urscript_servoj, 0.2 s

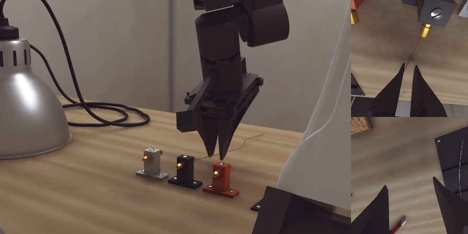R joints 1 28 71 84 90 -1, 399 -294 916, -6 0 -100, -3 100 1, 75. L joints 38 35 80 52 108 46, 421 43 824, 35 11 -93, -18 98 5, 17. Camera -152 -405 1050, 71 66 -23, 68 -73 0
servoj([0.0167, 0.4945, 1.2359, 1.4678, 1.5661, -0.0184]) # right
rq_move(0) # right
servoj([0.6691, 0.6121, 1.4015, 0.9084, 1.8840, 0.8050]) # left
rq_move(197) # left

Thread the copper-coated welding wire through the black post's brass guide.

servoj([0.6686, 0.6141, 1.3979, 0.9092, 1.8839, 0.8032]) # left
